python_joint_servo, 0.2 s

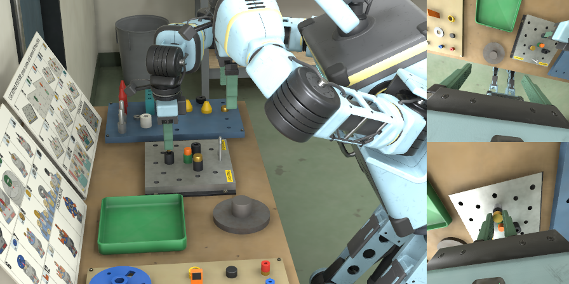R joints 119 17 -88 86 -87 93 -111, 523 -42 62, -1 0 -100, 0 -100 0, 20. L joints 143 37 -78 105 -59 110 -104, 401 163 281, 0 0 -100, 0 -100 0, 110. Torso joints 416. Base. Camera 541 1476 855, -7 -88 -46, -100 9 0
right.servo_j([2.077, 0.293, -1.535, 1.501, -1.512, 1.627, -1.933])
right.gripper.move(0.020)
left.servo_j([2.503, 0.654, -1.360, 1.841, -1.034, 1.924, -1.812])
left.gripper.move(0.110)
torso.move(0.416)
base.move(0.000, 0.000, 0.000)

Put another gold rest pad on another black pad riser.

right.servo_j([2.069, 0.293, -1.539, 1.503, -1.519, 1.620, -1.933])
right.gripper.move(0.000)
